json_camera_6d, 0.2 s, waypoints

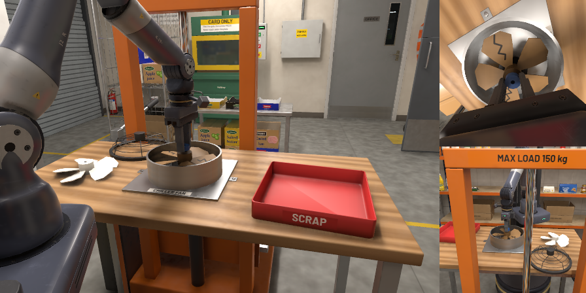R -104 -3 867, 2 95 33, -39 31 -87, 30. Base. Camera 373, -2 -95 -33
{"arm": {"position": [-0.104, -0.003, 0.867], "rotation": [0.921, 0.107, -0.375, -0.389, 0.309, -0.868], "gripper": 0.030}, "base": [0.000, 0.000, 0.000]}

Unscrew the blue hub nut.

{"arm": {"position": [-0.105, -0.004, 0.867], "rotation": [0.998, -0.049, 0.047, 0.061, 0.331, -0.942], "gripper": 0.001}, "base": [0.000, 0.000, 0.000]}
